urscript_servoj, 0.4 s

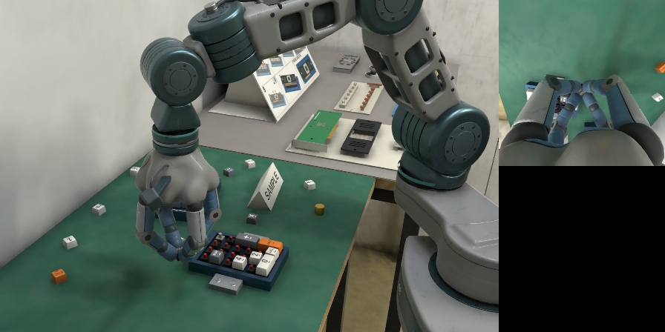R joints 74 -95 26 87 0 66 77, 505 0 67, 1 1 -100, 57 -82 0, 12, tips 0 -15 156, 15 0 156, 0 16 156, -15 0 156. Torso joints 528. Base. Camera 405 638 530, 0 -89 -46, -100 -1 1
servoj([1.2866, -1.6656, 0.4607, 1.5133, -0.0037, 1.1573, 1.3464])
rq_move(237)
set_thumb([0.000, -0.015, 0.156])
set_index([0.015, 0.000, 0.156])
set_middle([0.000, 0.016, 0.156])
set_ring([-0.015, 0.000, 0.156])
set_torso([0.528])
set_base([0.000, 0.000, 0.0000])

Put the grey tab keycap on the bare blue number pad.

servoj([1.4062, -1.6887, 0.3742, 1.6864, -0.0051, 1.0834, 0.7224])
rq_move(255)
set_thumb([0.000, -0.009, 0.153])
set_index([0.006, 0.000, 0.151])
set_middle([0.000, 0.006, 0.151])
set_ring([-0.006, 0.000, 0.151])
set_base([0.000, 0.000, 0.0004])
